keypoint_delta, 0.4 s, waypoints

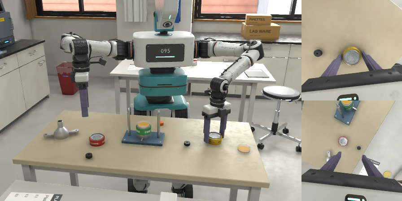R -271 490 1106, 0 100 0, 17 0 -99, 85. L 295 673 1191, 0 100 0, 87 0 49, 81. Base. Camera 693, 0 38 93, 100 0 0

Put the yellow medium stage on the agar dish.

R500500500500500500500500500 L499494500486499492516499509 B500500500
